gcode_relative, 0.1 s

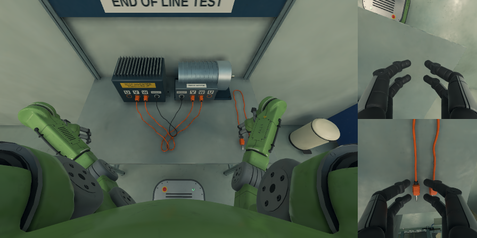R 399 -372 65, -3 0 -100, -8 -100 0, 26, tips 18 -21 146, 18 21 146, -18 21 146, -18 -21 146. L 341 492 111, 0 0 -100, -30 95 0, 27, tips 19 22 146, 18 -21 147, -18 -22 147, -18 22 146. Base. Head 0 61. Camera 98 1 775, 49 0 -87, 0 -100 0

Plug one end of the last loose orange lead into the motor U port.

T1 G91 G1 X0.3 Y0.8 Z-1.1
T2 G91 G1 X0.0 Y0.0 Z0.0 A0.0 B0.0 C0.0 S26.9
